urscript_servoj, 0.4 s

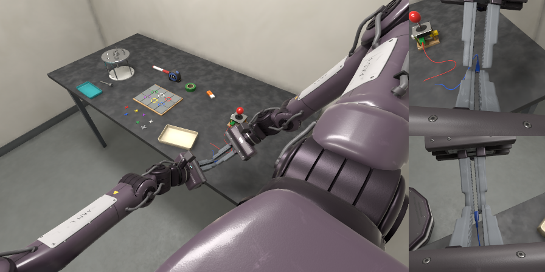R joints -9 108 -56 106 17 40 -143, 339 -387 152, 39 69 -61, 92 -31 23, 12. L joints 63 -14 -110 60 -9 16 -133, 349 -365 137, -19 -88 -44, -92 31 -23, 5. Torso joints 829. Camera 107 -62 737, 44 -48 -76, -74 -67 0
servoj([-0.1617, 1.8774, -0.9857, 1.8443, 0.3045, 0.7019, -2.4880]) # right
rq_move(228) # right
servoj([1.0943, -0.2358, -1.9246, 1.0394, -0.1562, 0.2823, -2.3177]) # left
rq_move(244) # left
set_torso([0.829])

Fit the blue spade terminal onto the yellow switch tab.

servoj([-0.1837, 1.8970, -0.9250, 1.8249, 0.1950, 0.7218, -2.4579]) # right
servoj([1.0995, -0.2258, -1.9475, 1.0646, -0.1089, 0.2510, -2.3760]) # left
rq_move(255) # left
